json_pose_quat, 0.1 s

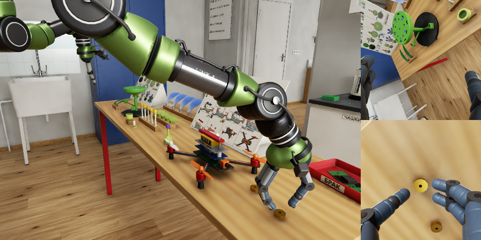R 519 -454 824, -2 1 -100, -78 62 2, 31, tips 0 -25 145, 12 24 146, -12 24 146. L 482 494 1065, 59 41 -70, -58 -39 -72, 126, tips 0 75 145, 12 -74 147, -12 -74 147. Base. Camera 52 -688 1148, 59 76 -27, 79 -62 -1
{"right": {"position": [0.519, -0.454, 0.824], "rotation": [0.007, 0.433, -0.901, -0.009], "gripper": 0.031, "thumb": [0.000, -0.025, 0.145], "index": [0.012, 0.024, 0.146], "middle": [-0.012, 0.024, 0.146]}, "left": {"position": [0.482, 0.494, 1.065], "rotation": [0.345, -0.815, 0.430, -0.180], "gripper": 0.126, "thumb": [0.000, 0.075, 0.145], "index": [0.012, -0.074, 0.147], "middle": [-0.012, -0.074, 0.147]}, "base": [0.000, 0.000, 0.000]}

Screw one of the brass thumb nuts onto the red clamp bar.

{"right": {"position": [0.520, -0.455, 0.812], "rotation": [0.001, 0.429, -0.903, -0.007], "thumb": [0.000, -0.028, 0.146], "index": [0.012, 0.026, 0.147], "middle": [-0.012, 0.026, 0.147]}, "left": {"rotation": [0.345, -0.815, 0.430, -0.179]}}
